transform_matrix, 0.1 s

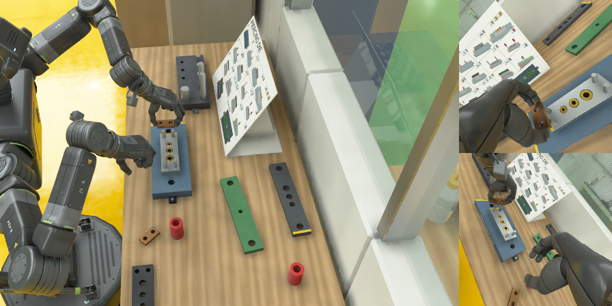R 370 -270 221, 0 1 -100, 91 42 0, 31, tips 15 24 125, 24 69 126, 7 69 126, -10 40 66, -21 39 60. L 489 -11 111, -1 0 -100, -99 16 1, 51, tips 15 -10 124, 23 -76 125, 6 -76 125, -10 -42 56, -22 -42 51. Base. Camera 384 -1108 1163, 19 65 -74, 97 -26 1
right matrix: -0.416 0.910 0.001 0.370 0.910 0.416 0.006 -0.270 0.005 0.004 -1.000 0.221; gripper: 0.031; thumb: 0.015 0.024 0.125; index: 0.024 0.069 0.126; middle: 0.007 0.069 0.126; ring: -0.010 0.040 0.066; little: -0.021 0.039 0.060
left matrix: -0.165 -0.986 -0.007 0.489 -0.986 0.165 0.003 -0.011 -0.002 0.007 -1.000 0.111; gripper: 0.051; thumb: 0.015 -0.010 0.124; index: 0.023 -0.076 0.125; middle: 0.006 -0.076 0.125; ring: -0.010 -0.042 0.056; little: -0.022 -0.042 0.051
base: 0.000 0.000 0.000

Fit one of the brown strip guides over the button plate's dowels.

right matrix: -0.416 0.909 0.002 0.370 0.909 0.416 0.005 -0.269 0.004 0.004 -1.000 0.221; gripper: 0.030; little: -0.021 0.039 0.059
left matrix: -0.145 -0.989 0.000 0.489 -0.989 0.145 0.006 -0.019 -0.006 0.001 -1.000 0.101; gripper: 0.036; thumb: 0.016 -0.031 0.122; index: 0.022 -0.064 0.123; middle: 0.006 -0.065 0.122; ring: -0.011 -0.042 0.056; little: -0.022 -0.041 0.051
